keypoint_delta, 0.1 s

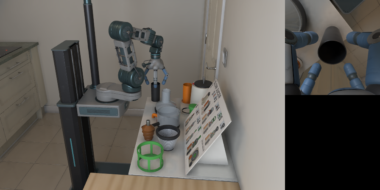R 67 637 1567, 0 100 0, 6 0 100, 78, tips 0 -49 157, 48 0 157, 0 48 157, -48 0 157. Base. Camera 761, -1 42 91, 100 2 0

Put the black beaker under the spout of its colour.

R500517499501500511500500490t500508500i492500500m500492500r508500500 B500500500
